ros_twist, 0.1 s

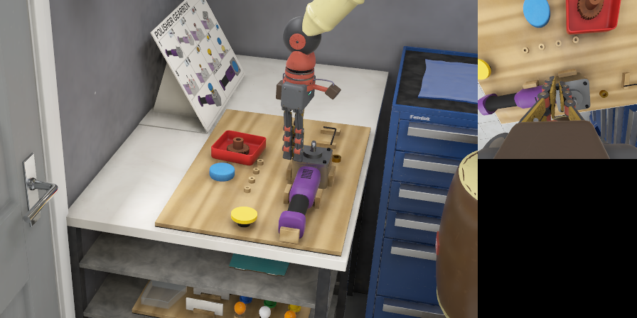R 544 -59 95, 0 0 -100, -20 -98 0, 6. Base. Camera 385 1549 943, 15 -87 -48, -98 -19 2

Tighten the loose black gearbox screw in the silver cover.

twist: {linear: {x: -0.002, y: -0.017, z: 0.000}, angular: {x: 0.00, y: -0.01, z: -2.11}}
gripper: {position: 0.000}
cmd_vel: {linear: {x: 0.000, y: 0.000}, angular: {z: 0.00}}
